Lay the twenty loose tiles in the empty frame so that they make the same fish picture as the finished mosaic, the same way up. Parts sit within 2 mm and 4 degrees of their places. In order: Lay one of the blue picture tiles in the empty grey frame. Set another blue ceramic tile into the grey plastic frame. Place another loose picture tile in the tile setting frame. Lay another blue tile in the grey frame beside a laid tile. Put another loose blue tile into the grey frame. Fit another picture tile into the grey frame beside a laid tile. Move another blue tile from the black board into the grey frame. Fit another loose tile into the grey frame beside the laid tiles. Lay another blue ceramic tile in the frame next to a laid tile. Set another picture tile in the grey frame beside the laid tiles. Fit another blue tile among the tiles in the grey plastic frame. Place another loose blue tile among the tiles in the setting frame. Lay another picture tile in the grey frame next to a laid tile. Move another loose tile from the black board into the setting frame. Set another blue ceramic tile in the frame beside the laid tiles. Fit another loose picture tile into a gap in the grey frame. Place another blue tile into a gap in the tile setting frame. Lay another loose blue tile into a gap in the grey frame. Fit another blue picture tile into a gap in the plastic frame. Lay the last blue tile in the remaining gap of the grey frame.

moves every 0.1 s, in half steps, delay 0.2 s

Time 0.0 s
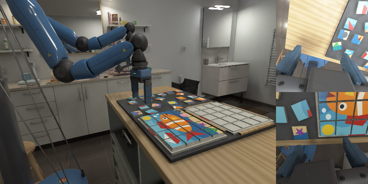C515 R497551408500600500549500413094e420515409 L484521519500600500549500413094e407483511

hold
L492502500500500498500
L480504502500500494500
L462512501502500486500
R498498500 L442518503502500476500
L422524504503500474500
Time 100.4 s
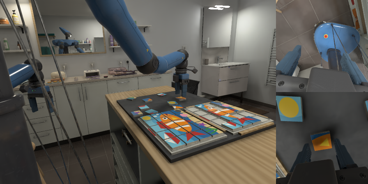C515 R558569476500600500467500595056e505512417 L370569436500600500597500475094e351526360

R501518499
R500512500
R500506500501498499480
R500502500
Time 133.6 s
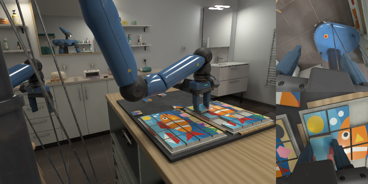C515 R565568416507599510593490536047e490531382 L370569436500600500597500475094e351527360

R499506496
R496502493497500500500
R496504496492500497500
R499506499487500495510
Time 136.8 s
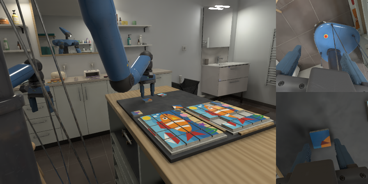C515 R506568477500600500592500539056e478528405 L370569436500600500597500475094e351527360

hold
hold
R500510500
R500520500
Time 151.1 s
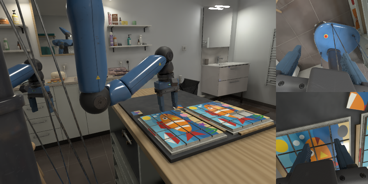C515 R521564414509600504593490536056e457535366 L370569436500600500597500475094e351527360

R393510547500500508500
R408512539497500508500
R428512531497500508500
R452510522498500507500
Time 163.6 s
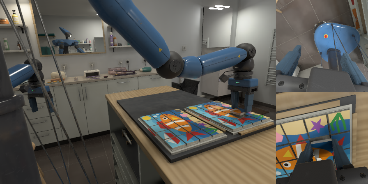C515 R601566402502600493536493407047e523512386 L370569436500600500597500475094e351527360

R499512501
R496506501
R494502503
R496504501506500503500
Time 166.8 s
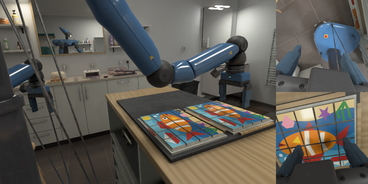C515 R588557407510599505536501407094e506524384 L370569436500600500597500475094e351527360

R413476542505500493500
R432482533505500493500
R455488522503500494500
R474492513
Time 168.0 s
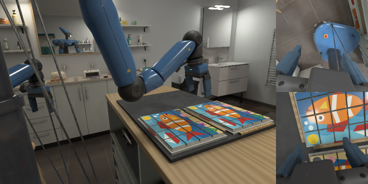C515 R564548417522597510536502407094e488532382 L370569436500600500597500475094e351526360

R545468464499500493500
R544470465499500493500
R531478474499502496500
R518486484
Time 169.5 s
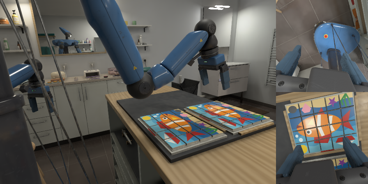C515 R576540408528595510536499407094e496529382 L370569436500600500597500475094e351527360

done
